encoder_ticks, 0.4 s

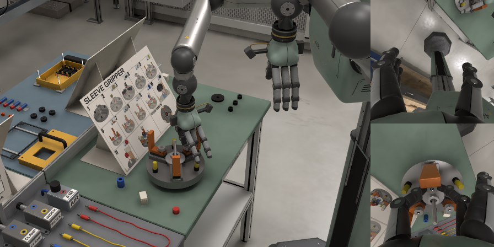R joints 88 23 -110 92 -69 -1 44, 514 -96 101, -3 3 -100, -42 90 4, 19, tips 0 -20 144, 23 91 138, 0 17 146, -23 92 137. L joints 134 38 -87 140 -80 45 -73, 311 131 439, 0 0 -100, 0 -100 0, 126, tips 0 76 145, 23 -74 147, 0 -74 147, -23 -74 147. Torso joints 872. Base. Camera 697 1176 1119, -11 -80 -59, -99 14 -1
3045,2304,801,3092,1268,2038,2548,19,0,-20,144,23,91,138,0,17,146,-23,92,137,3568,2485,1057,3644,1134,2555,1215,126,0,76,145,23,-74,147,0,-74,147,-23,-74,147,872,0,0,2048

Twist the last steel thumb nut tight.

3016,2321,840,3100,1249,2000,2855,5,0,-19,144,23,90,139,0,14,146,-23,91,138,3566,2485,1056,3645,1135,2552,1217,126,0,76,145,23,-74,147,0,-74,147,-23,-74,147,874,0,0,2048
